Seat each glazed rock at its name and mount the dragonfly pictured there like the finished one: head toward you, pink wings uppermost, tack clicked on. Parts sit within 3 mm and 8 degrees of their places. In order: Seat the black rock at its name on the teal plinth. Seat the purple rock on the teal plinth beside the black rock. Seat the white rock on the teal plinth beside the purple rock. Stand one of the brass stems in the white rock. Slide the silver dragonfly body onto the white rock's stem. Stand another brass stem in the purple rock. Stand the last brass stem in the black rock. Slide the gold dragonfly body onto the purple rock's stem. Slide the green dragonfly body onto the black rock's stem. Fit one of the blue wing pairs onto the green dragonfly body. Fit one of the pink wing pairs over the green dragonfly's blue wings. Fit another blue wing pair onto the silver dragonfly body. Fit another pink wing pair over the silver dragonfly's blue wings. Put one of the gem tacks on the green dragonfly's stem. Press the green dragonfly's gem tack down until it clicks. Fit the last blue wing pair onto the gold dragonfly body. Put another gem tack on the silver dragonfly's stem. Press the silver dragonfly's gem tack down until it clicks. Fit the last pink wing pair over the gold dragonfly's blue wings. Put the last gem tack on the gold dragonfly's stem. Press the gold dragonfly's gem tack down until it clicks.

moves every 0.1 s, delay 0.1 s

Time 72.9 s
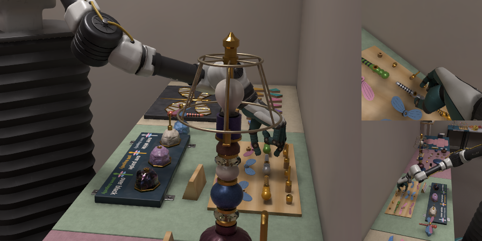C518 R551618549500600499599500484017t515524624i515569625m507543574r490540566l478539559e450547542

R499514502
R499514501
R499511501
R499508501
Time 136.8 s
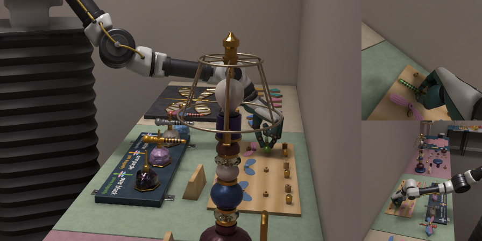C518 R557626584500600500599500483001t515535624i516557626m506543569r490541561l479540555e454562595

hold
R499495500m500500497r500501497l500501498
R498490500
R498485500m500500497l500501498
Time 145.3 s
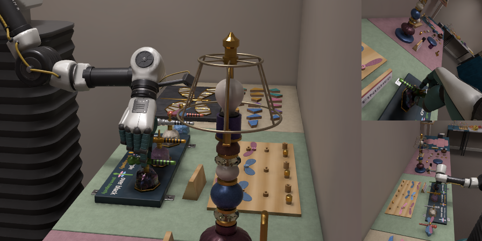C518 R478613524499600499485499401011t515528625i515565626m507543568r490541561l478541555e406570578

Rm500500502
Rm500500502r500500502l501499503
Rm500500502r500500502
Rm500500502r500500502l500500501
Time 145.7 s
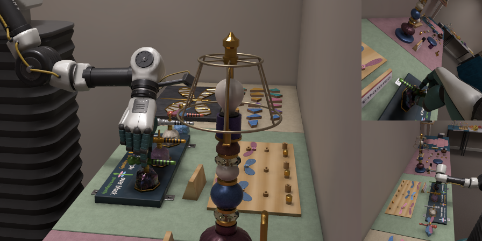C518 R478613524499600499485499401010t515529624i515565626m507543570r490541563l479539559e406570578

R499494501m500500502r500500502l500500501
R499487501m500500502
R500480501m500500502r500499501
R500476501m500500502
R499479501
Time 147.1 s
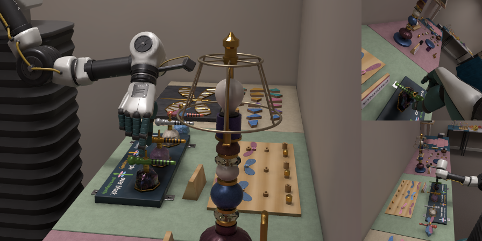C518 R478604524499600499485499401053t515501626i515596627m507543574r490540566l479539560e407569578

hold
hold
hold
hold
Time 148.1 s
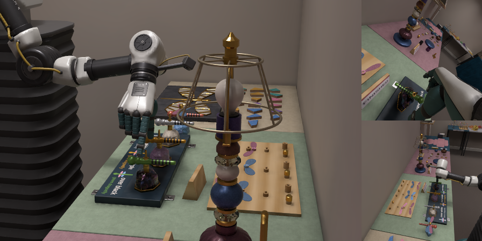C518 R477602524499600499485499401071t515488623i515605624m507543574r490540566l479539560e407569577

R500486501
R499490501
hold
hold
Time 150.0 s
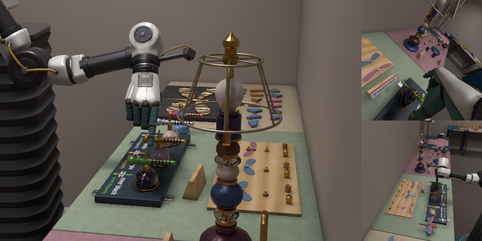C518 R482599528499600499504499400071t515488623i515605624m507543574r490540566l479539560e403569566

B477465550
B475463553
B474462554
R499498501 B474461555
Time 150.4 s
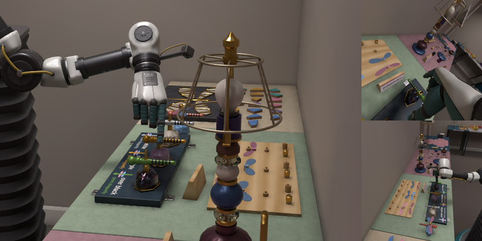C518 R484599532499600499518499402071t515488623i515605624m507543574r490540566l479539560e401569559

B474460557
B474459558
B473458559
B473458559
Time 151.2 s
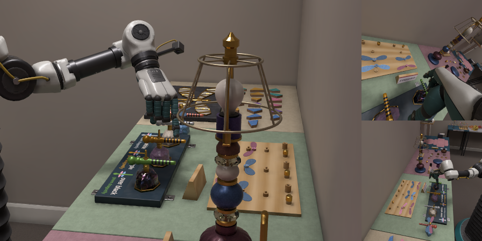C518 R488599542500600499552499415071t515488623i515605624m507543574r490540566l479539560e401569536

B476464551
B477466549
B479468545
B480470543
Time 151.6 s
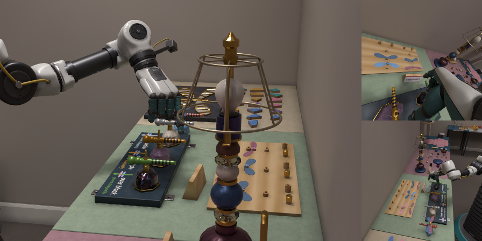C518 R489599547500600499565499424071t515488623i515605624m507543574r490540566l479539560e403569528

B482473539
B484476535
B485478532
B487481527
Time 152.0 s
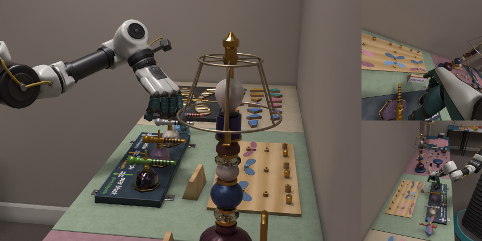C518 R489599550500600499573499431071t515488623i515605624m507543574r490540566l479539560e405569523

B489485522
B491488518
B494491513
B496495508
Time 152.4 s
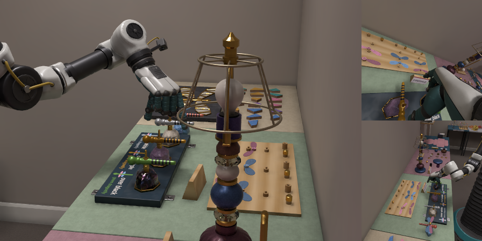C518 R488599552500600499578499437071t515488623i515605624m507543574r490540566l479539560e407569519

hold
hold
hold
hold
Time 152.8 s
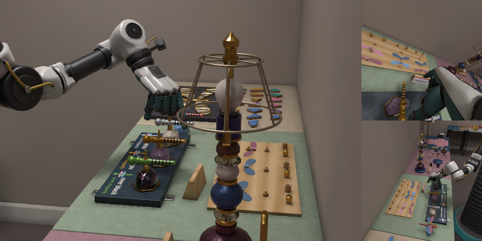C518 R488599553500600499578499438071t515488623i515605624m507543574r490540566l479539560e407569519

hold
hold
hold
hold
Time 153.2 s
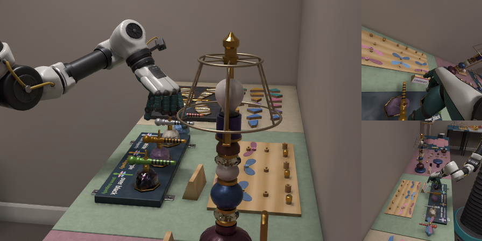C518 R488599553500600499578499438071t515488623i515605624m507543574r490540566l479539560e408569519

hold
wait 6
R502497497500498500500t500515502i500490502
R505496493500496500500t500518499i500489502
R510498488500494500500t500516496i500487500
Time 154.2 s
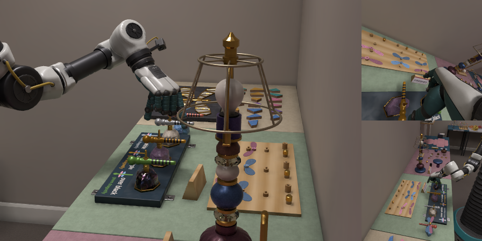C518 R489599552500600499579499439061t515495624i515599625m507543574r490540566l479539560e408569517

R514502485500492500500t500511489i499489493
R518505481500489500500t501511485i500489489
R521507478500487500500t501511487i501489483
R523509476501486500500i502490488
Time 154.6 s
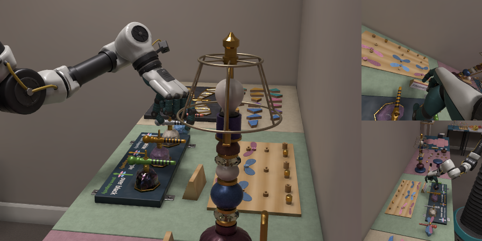C518 R496600545500600499586499450034t516514611i515583617m507543574r490540566l479539560e413570508

R524510475501485499500t500503497i501491493
R525511474500485499500t501504500i500497499
R525511473500485500500t500501500i500499500
R525511474500485500500t500504499i500498499m500500499r500500499l500501499
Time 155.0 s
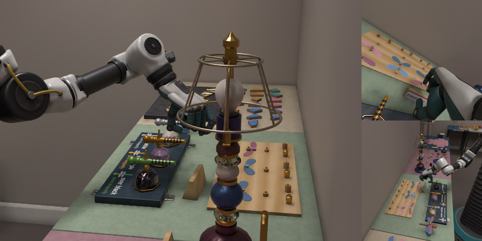C518 R506605535500600499595499469023t516520607i516573608m507543574r490540566l479539560e418569494

R525512473500484500500t500499500i500499500m499500500r500500501l500501500
R525513474501485499500t500502499i500496499m500500499r500500499l500500499
R525513474501485500500t500501501i500499501m500500501r500500501l501500501
R525513474500485500500t500502500i500497500m500501500r500500499l501500500
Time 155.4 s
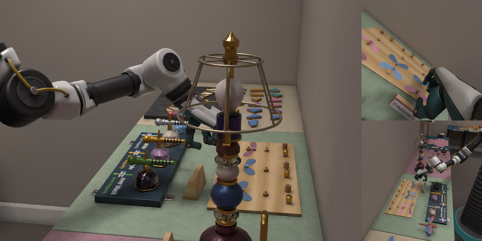C518 R517611524500600500600500490020t516522606i517571607m506543573r490540565l478539559e424564482

R525513474500485500500t501500500i500501500m500500501r500500501
R524514476501486499500i500501500
R522513477501487499500
R518512480500489499500
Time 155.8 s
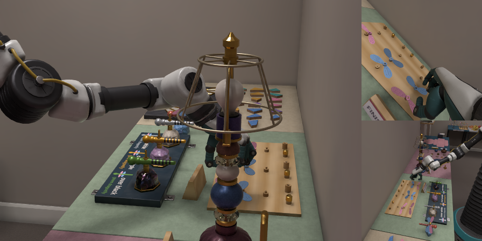C518 R527618514500600500599500511020t517522606i517571607m506543574r490540566l479539559e430559477

R515510484500491499500
R510508489500493500500
R506507494500496500500
R501504497
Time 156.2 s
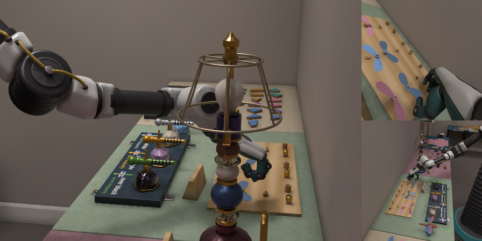C518 R533622508500600500597500522020t517522606i517571607m506543574r490540566l479539559e433557479

R499500500
hold
hold
hold
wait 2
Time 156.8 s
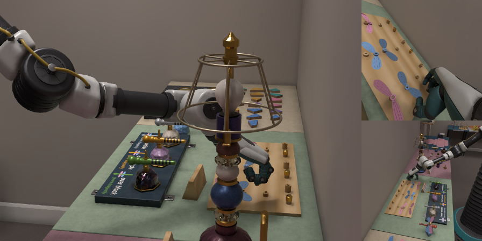C518 R534624507500600500597500523020t517522606i517571607m506543574r490540566l479539559e434556480

R498503500500499500500
R498509501499498500500
R498513501
R498512501
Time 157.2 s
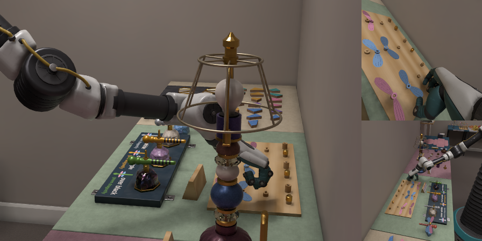C518 R533627508500600500597500525020t517522606i517571607m506543574r490540566l479539559e435556483

R498509500
R498506500
hold
hold
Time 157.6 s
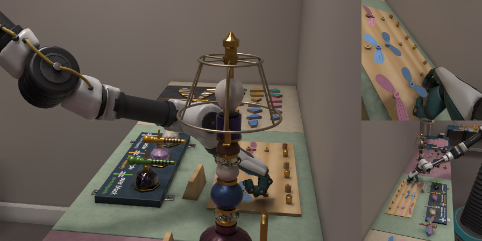C518 R533631508500600499597500525020t517522606i517571607m506543574r490540566l479539559e435556486

hold
Rt500505500i500495500
hold
Ri501495500
Ri500495500
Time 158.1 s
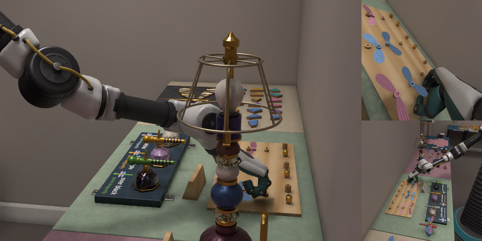C518 R533631508500600499597500525013t517527606i517567608m506543574r490540566l479539559e435556486

Rt500501500i500495500
Rt500502500i500495500
Rt500503500i500495500
Rt500504500i500495500
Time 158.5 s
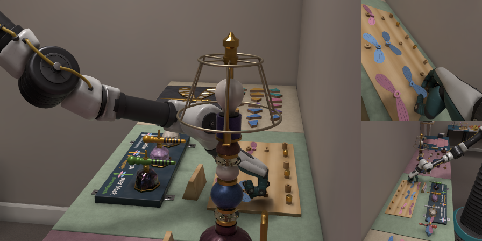C518 R533631508500600499597500525009t517528606i518562608m506543574r490540566l479539559e435556486

Rt500501500i500499499
Rt501503498i501497497m500500498r500501498l500500499
Ri501496497m500500497r500500497l500500497
Rt500504498i501494498m500500497r500500497
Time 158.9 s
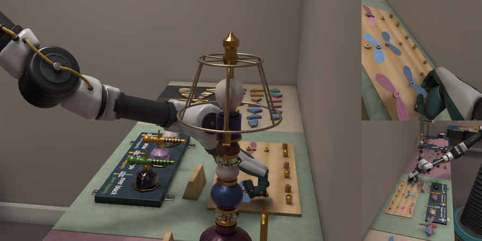C518 R533631507500600499597500525008t518529607i518562608m506543573r490540565l479539558e435556486

Ri501494498m500500497r500500497
Rm500500497r500500497l500500498
Rm500500497r500500497l500501498
hold
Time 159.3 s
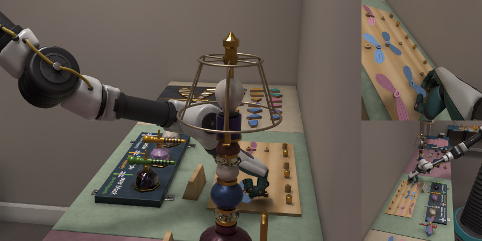C518 R533631507500600499597500525008t518530607i518562608m507543569r490540561l479540555e435556486

R499493500m500500497r500501497l500501498
R499488500
R499485500
R497485501m500501498r500501499l500501499
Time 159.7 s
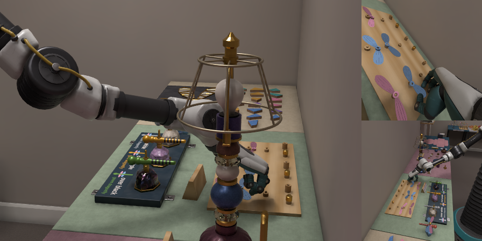C518 R534629507500600499597500525008t518530607i518562609m507543566r490541558l478541553e435556484

R491484501
R484482502
R473480503500502500500
R464479505
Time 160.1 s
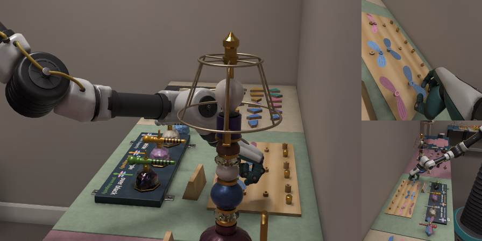C518 R530622508500600499597500525008t518530607i518562609m507544564r490542558l478542552e432557477

R454477506500503501500
R450476508500504501500
R447477508500504501500
R447479508500503501500
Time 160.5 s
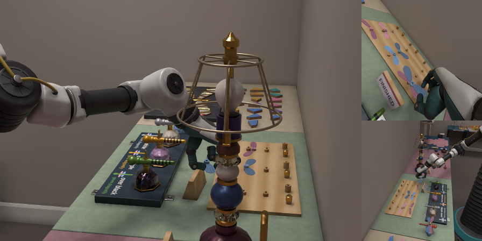C518 R509613511500600499598500519008t518530607i518562609m507544564r490542558l478542552e421558456

R447479508500503501500
R448481508500504501500
R453484507500504501500
R460488506500503501500
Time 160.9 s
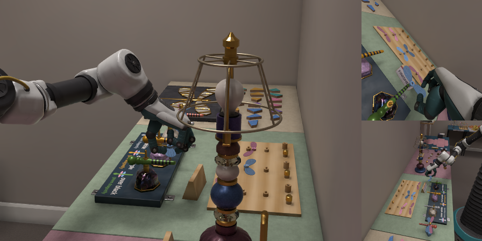C518 R488605514500600499599500514008t518530607i518562609m507544564r490542558l478542552e414556446

R471494506500502501500
R481499504
R490501503
hold
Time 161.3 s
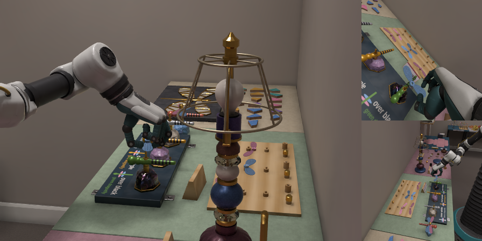C518 R479604515499600499599501512008t518530607i518562609m507544564r490542558l478542552e409558446

hold
hold
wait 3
R500500502
hold
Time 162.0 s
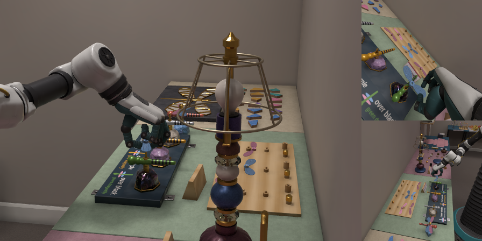C518 R479604515499600499599501512008t518530607i518562609m507544564r490542558l478542552e408559446

hold
hold
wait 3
R499500501498499500500
R499502501497497499500t498503498r499501499
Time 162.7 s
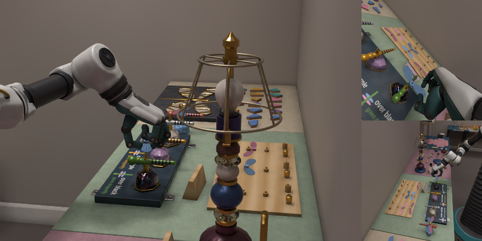C518 R479605516499600499599501513008t518530607i518562609m507544564r490542558l478542552e408560447

R499502501496496498500
R500503501495495498500
R500504501496496498500
R500504501
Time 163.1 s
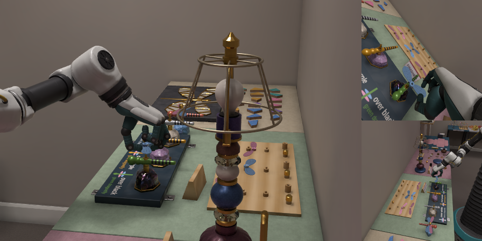C518 R479606515501600493598500518008t517530607i518562609m507544564r490542557l478542552e406562449

R499504501499499499500
R500504501
R500504501
R499504501
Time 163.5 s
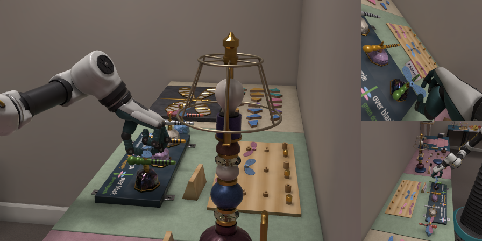C518 R479609515502600492598499520008t517530607i518562609m507544564r490542557l478542552e404564451

hold
hold
hold
R499502501500502500500
R499506501500503500500
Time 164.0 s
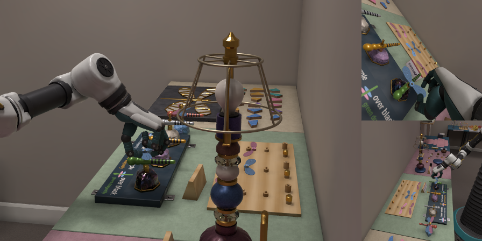C518 R479610515502600492598499519008t517530607i518562609m507544564r490542557l478542552e403565452

R499507501
R499505501500501500500t499502498i501495498
R500502501t500501499i500498499
Rt500499500i500501500
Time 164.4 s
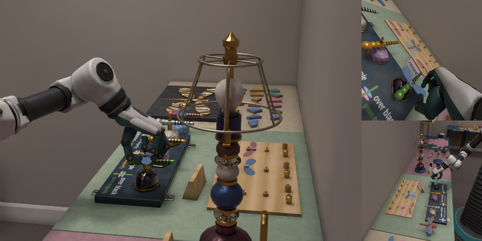C518 R479612515502600492599500517008t517530607i518562609m507544564r490542557l478542552e401566453

Rt500496501i500503500
R499499501t499494500i499506500
Ri499507499m500499504r500500503l500499502
Rt500498499i499504499m500500506r500500504l501497503
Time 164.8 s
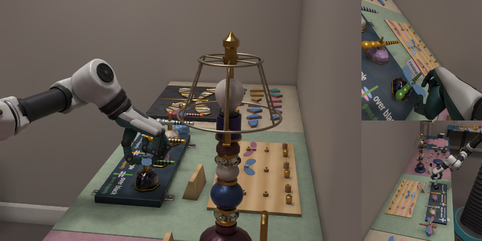C518 R479612515502600492599499517013t517526608i518565609m507544564r490542557l478542552e401566453

Rm500499507r500499503l500499503
Rm500500506r500500502
Rt500501500r500498505l500500502
Rr500498504
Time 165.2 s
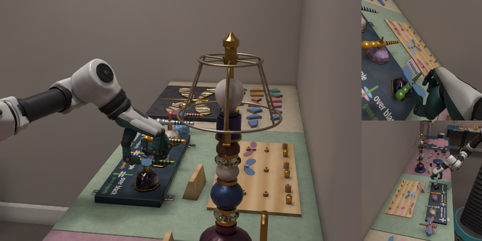C518 R479613515502600492599499517017t517524607i517569608m507543573r490542561l478540556e401566453

Rr500499503
Rr500500502l501500502
hold
R500496501t500501499i500498499r500500501l501499502
R500490501t500504499i501496499m500500498r500500498l500500499
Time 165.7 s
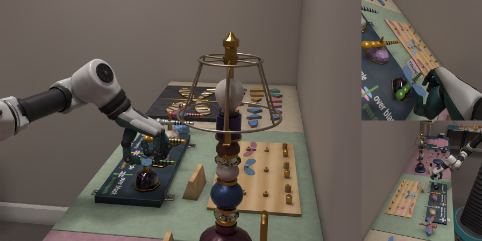C518 R479612515502600492599500517016t517525607i517569608m507543574r490540566l479539559e401566453

R506488501t500501500i500499500m499500500r500500499l500500501
R516491501501501500500t500503499i500497499m500500498r500500498l500500499
R528497501t500499500i500499500m500500501r500500501l501500501
R537501501501501500500t500502499i500497499m500500499r500500499l501500499
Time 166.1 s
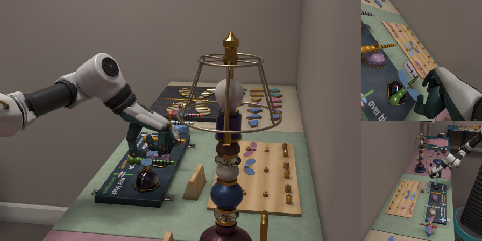C518 R485609515502600493599499516011t517528606i518565607m506543572r490540565l478539558e407564453

R544505501501502500500t500499501i500501501m500500502r500500501l500500501
R549508502502503500500l500500501
R549511503503503500500
R548513504503503500500
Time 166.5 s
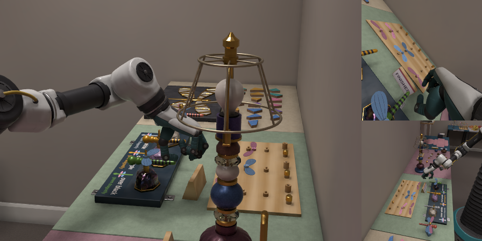C518 R502612515501600495599500513012t517528606i518566608m506543574r490540566l478539559e415563459

R544516505503503500500
R535517507502503500500
R524517506502502500500
R513516505
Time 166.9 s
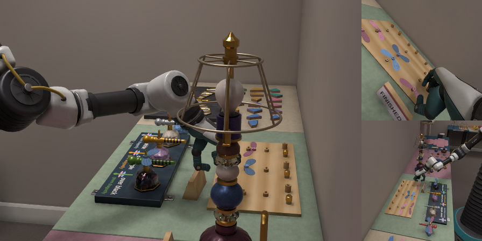C518 R519620518499600499600501509012t517527606i518566608m506543574r490540566l478539560e425563477

R505511503501501499500
hold
hold
R499498500
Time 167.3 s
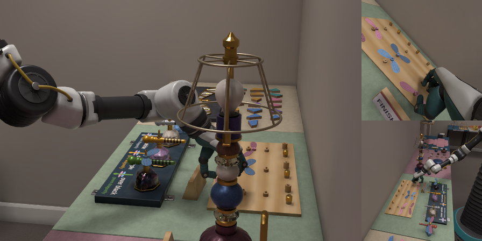C518 R521623518500600500600500508012t517527606i518566608m506543574r490540566l478539560e425564480

hold
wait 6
R498498499
hold
hold
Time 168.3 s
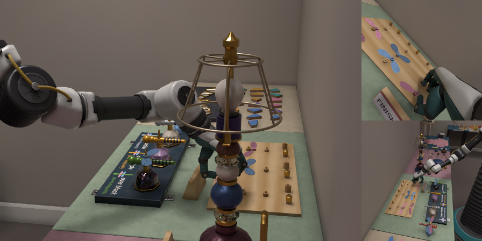C518 R521624518500600500600500508012t517527606i518566608m506543574r490540566l478539560e425564480

R499498500
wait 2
R499503500499499500500
R499509500
R499512501500499500500
R499512501
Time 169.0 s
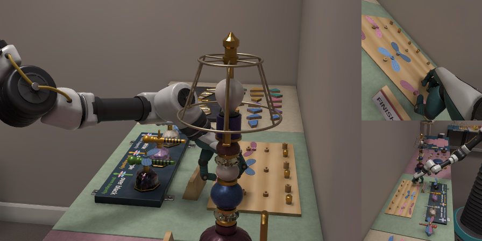C518 R521626518500600499600500509012t517527606i518566608m506543574r490540566l478539560e425564482

R499510501
R499507500
R499502500
hold
